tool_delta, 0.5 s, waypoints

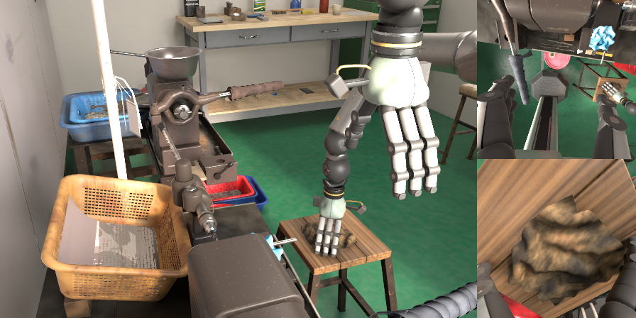R 268 791 1102, -1 100 -2, -31 -2 -95, 126, tips 0 -103 124, 23 102 129, 0 103 128, -23 102 128. L 193 261 544, 0 100 0, -31 0 95, 126, tips 0 76 145, 23 -74 147, 0 -74 147, -23 -74 147. Camera 1342, -1 43 90, 100 2 0

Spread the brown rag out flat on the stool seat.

R500500494501500500500t500506506i500494504m500492505r500494504 L500500500
